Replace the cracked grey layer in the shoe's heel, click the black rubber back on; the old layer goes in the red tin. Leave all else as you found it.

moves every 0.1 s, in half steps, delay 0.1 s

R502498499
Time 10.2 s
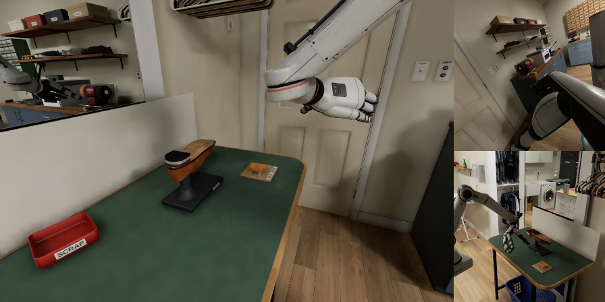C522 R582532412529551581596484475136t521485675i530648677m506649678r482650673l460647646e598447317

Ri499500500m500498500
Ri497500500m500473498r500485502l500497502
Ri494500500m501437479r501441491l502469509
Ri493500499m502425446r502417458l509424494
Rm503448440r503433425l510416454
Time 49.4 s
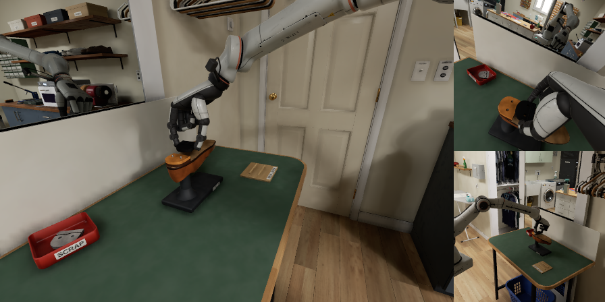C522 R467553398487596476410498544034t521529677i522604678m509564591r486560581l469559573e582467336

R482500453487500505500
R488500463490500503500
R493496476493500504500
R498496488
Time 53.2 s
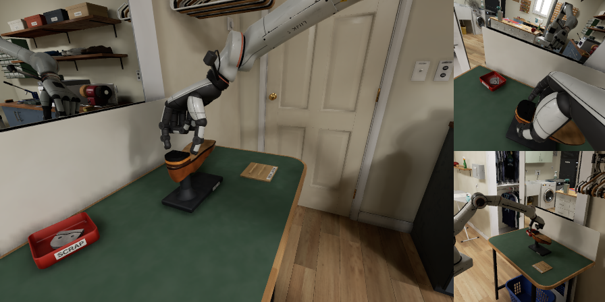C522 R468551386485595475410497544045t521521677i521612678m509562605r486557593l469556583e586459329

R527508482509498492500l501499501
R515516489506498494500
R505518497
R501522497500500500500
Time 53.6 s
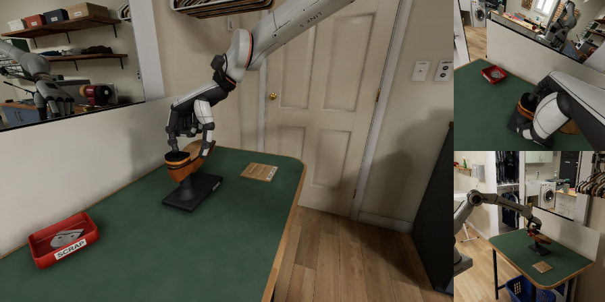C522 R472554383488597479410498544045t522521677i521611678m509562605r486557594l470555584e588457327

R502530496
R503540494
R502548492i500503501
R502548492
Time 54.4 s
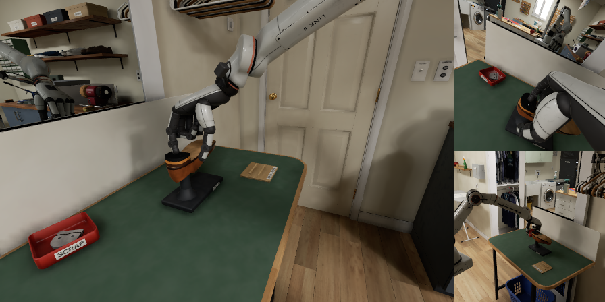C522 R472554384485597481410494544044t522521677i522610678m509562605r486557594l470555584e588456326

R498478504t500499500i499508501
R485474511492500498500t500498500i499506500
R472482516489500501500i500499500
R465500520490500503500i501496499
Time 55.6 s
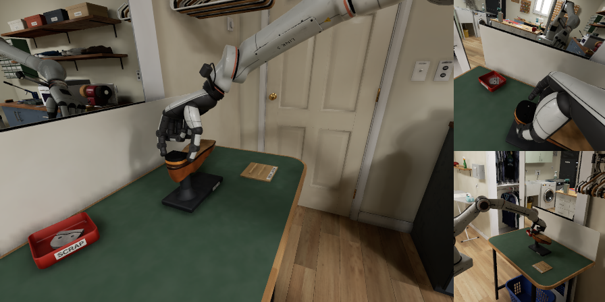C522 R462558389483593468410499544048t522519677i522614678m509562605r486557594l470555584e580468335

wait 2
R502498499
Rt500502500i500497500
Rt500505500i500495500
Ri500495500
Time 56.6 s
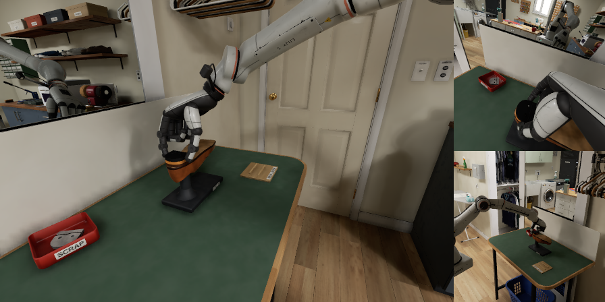C522 R462558389483593468410498544038t522526677i522607678m509562605r486557594l470555584e580468335

Rt500504499i500496499
Rt500513498i501486498m500500497r500500497l500501498
Rt501521496i502476496m500499495r500500496l501500496
Rt502525495i503474495r500500496l501501496
Rt502526494i503474494m500500495r500500496l501501496
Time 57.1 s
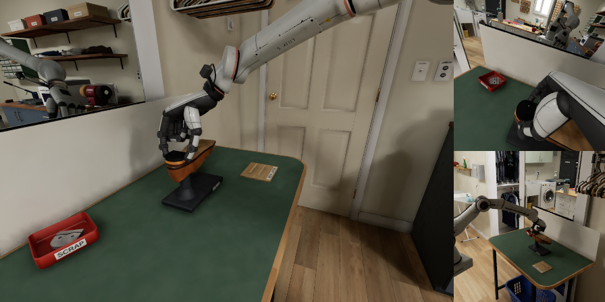C522 R462558389483593468410498544034t521528677i521605678m509561601r486557591l470556581e580468335

Rm500500495r500500496l501501496
Ri503474494m500500496r500501496l500501497
R502494499t502525495m500500496r500501496l500501497
Rm500500496r499501496l500501497
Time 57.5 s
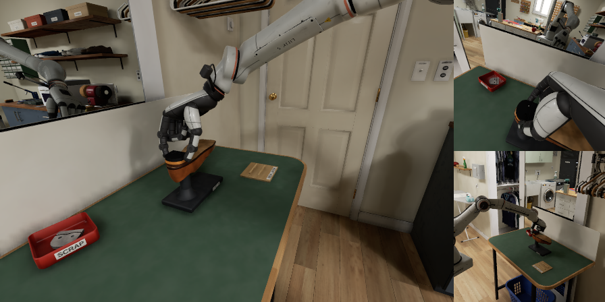C522 R462558389483593468410498544034t522528676i521605678m509561596r486557586l470557577e580468335

Rm500500496r499501496l500501497
R503492498m500501497l500501497
Rm500502498r500502498
hold
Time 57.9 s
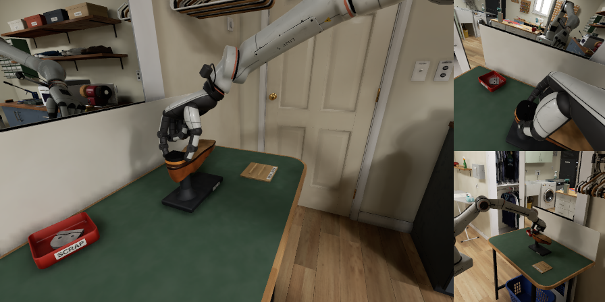C522 R462558389483593468410498544034t521528677i521605678m509563590r486559581l469559573e580468335

hold
R502494499t501513498i502487498
R502496499t500499500i500499500m500499500r500499500
Ri500501500
R503498498t500499500i500501500
Rt500499500i500502500
R502498499t500500499i500500499
R502486499t500494500i500505500m500500503r500499503l500499502
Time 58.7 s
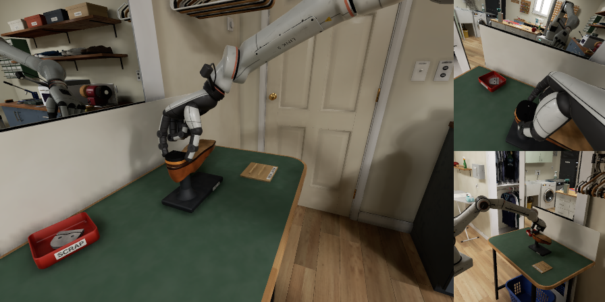C522 R462557389483593468410498544038t521526677i521608678m509562590r486559580l469559572e580468335

R502470496t500489500i500511500m500499508r500500505l501496504
R511452491t500486500i500513500m500500509r500499505l501498507
R523442487m500500509r500499508l500499504
R540436477m500500507l500500503
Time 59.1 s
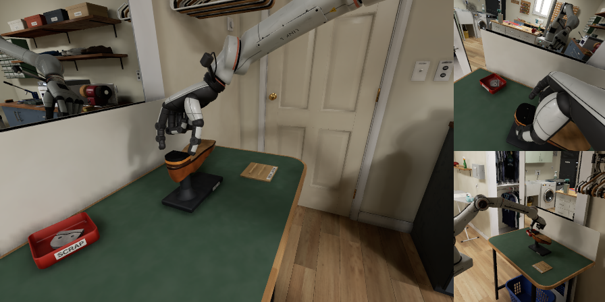C522 R464549388483593469410498544058t521512676i521621678m509562600r486557587l469556579e583464333

R556438468r499500506l500500502
R556446468m500500503l501500502
R545458474l501500502
R531470482r500500501l500500502
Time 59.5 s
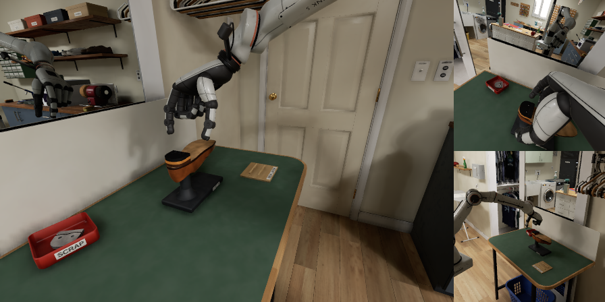C522 R474537382482593469410497544060t521510676i521622678m509562605r486557593l470556581e593453325

R521480488l500500503
R512490493
hold
hold
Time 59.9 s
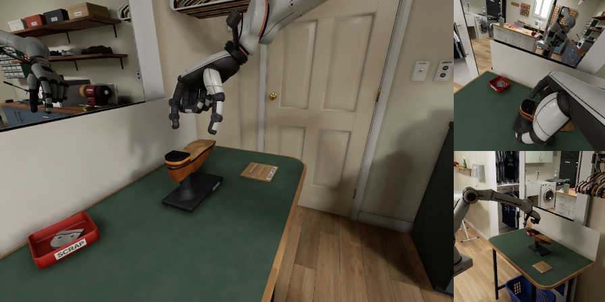C522 R477535380483593469410498544060t521510676i521622678m509562606r486557594l469556584e596451324

hold
hold
R502496496
hold
hold
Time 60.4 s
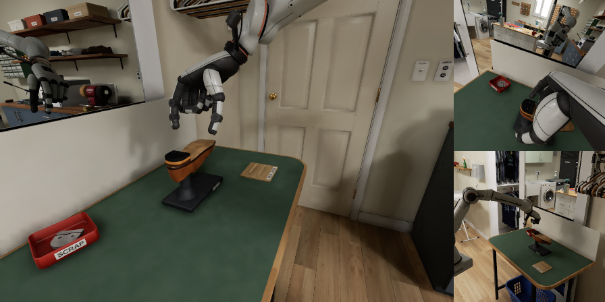C522 R477535380483593468410498544060t521510676i521622678m509562606r486557594l469556584e596451324

hold
R502498499
hold
hold
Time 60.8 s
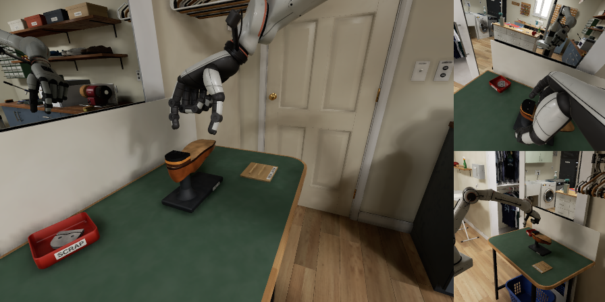C522 R477535380483593468410498544060t521510676i521622678m509562606r486557594l469556584e595451324

hold
hold
hold
hold
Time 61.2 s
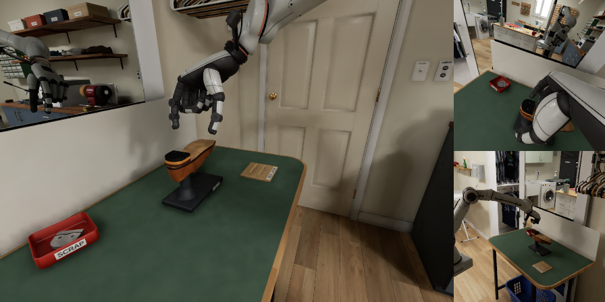C522 R477535380483593468410498544060t521510676i521622678m509562606r486557594l469556584e595451324

done
